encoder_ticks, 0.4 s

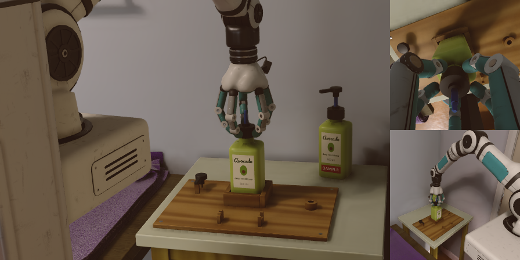R joints 1 53 76 0 51 151, 706 -12 168, 0 0 -100, -88 -47 0, 45, tips 0 -31 146, 29 -10 146, 18 25 146, -18 25 146, -29 -9 146. Torso joints 804. Base. Camera -548 -564 595, 84 46 -30, 46 -89 -6
2060,2649,2912,2047,2632,3763,45,0,-31,146,29,-10,146,18,25,146,-18,25,146,-29,-9,146,804,0,0,2048

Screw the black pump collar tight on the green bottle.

2060,2645,2916,2050,2628,3209,46,0,-31,146,29,-10,146,18,25,146,-18,26,147,-29,-10,147,804,0,0,2048
